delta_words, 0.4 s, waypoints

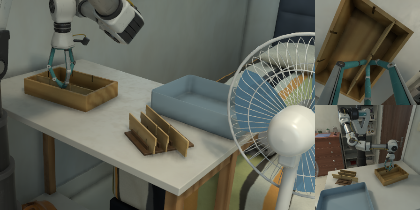R -309 553 1474, 1 100 2, -46 2 -89, 0, tips 0 -8 199, 3 4 198, -4 4 199. Camera 606, 3 38 92, 100 -7 0

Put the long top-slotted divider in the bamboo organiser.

R left 1 down 1 near 1 tipaway 0 open 2t500498500i501501500m499501500
